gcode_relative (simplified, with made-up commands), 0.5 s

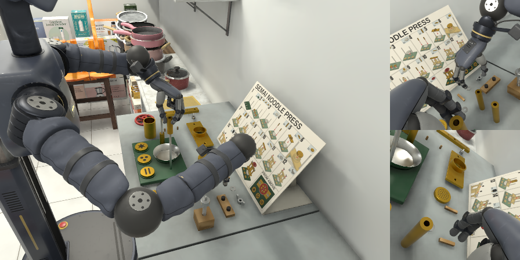R 557 -267 92, 0 0 -100, 29 96 0, 62, tips 15 8 125, 24 85 126, 6 85 126, -10 40 66, -21 39 60. L 417 -115 234, -12 -32 -94, -92 39 -2, 11, tips 15 -34 124, 23 -59 125, 6 -60 125, -10 -42 56, -22 -42 51. Base. Camera 224 -850 726, 29 76 -57, 94 -34 4

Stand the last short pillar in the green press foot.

T1 G91 G1 X0.0 Y0.0 Z0.0 A0.0 B0.0 C0.0 S62.4
T2 G91 G1 X-0.1 Y-0.2 Z-82.0 A0.0 B0.0 C0.0 S0.0
